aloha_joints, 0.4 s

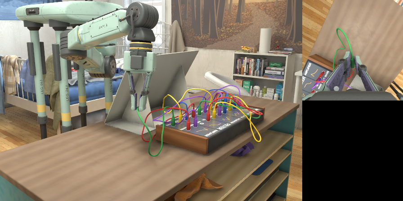R joints 63 109 -84 63 96 -102 62, 773 -331 151, 4 -13 -99, -87 -49 3, 11. Torso joints 602. Base. Camera 1338 -927 368, -64 73 -24, 76 65 0
[1.092, 1.900, -1.460, 1.105, 1.681, -1.773, 1.088, 0.09, 0.602, 0.000, 0.000, 0.000]

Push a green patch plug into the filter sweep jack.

[0.916, 1.913, -1.495, 0.993, 1.647, -1.826, 1.609, 0.08, 0.602, 0.000, 0.000, 0.000]
